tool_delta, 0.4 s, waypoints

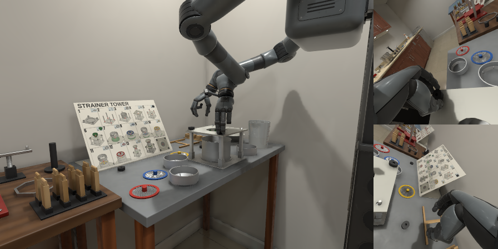R 82 125 1196, 2 100 1, -98 2 -18, 40, tips 16 18 123, 26 75 124, 6 75 125, -13 40 67. L 135 150 846, 1 100 -4, 21 3 98, 23, tips 15 -28 123, 25 -68 125, 6 -66 125, -14 -43 56. Base. Camera 312, 0 15 99, 100 0 0

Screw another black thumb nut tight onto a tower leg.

R500501500500500500501t500500500i500500500m500500500r500500500 L501499495500502476506t500503500i500495500m500496500r500500500 B500500500
